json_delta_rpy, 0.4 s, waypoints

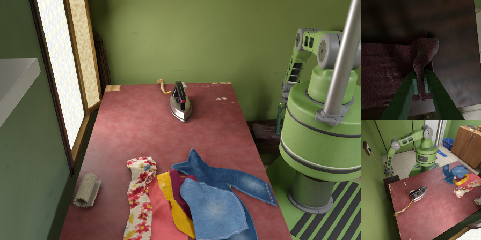R 432 -484 455, 0 0 -100, -74 -67 0, 8. Camera -276 1202 1638, 57 -62 -54, -74 -67 -1

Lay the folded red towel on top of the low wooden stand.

{"arm": {"position": {"x": -0.3, "y": 2.2, "z": 8.1}, "rotation": {"roll": 0.2, "pitch": 0.0, "yaw": 0.2}, "grip": 0.00}}
